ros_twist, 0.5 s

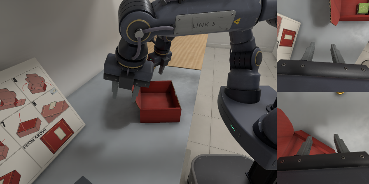R 496 -164 92, 14 -23 -96, -78 -63 4, 57. L 606 205 203, 19 -30 -94, -98 2 -21, 42. Base. Camera 550 616 468, 4 -85 -53, -100 -3 -2

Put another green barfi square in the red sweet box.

right_twist: {linear: {x: 0.040, y: -0.227, z: -0.006}, angular: {x: 0.10, y: 0.08, z: 0.72}}
right_gripper: {position: 0.057}
left_twist: {linear: {x: 0.000, y: 0.000, z: 0.000}, angular: {x: 0.00, y: 0.00, z: 0.00}}
left_gripper: {position: 0.042}
cmd_vel: {linear: {x: 0.000, y: 0.000}, angular: {z: 0.000}}
